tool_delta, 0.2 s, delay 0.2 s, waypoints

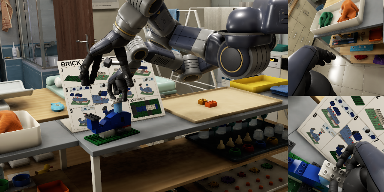R -109 359 1312, 1 100 -1, -61 1 79, 16, tips 17 25 107, 18 67 108, 6 45 63, -10 43 56, -22 42 50. L -95 196 916, 0 100 0, 92 0 -40, 96, tips 15 12 123, 21 -106 124, 4 -106 125, -13 -107 122, -28 -104 102. Base. Camera 487, -1 25 97, 100 3 0

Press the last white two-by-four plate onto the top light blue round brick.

R500500480500500500512t499492500i499510500m500499506r501497503l501498505 L500500500500500500500 B500500500
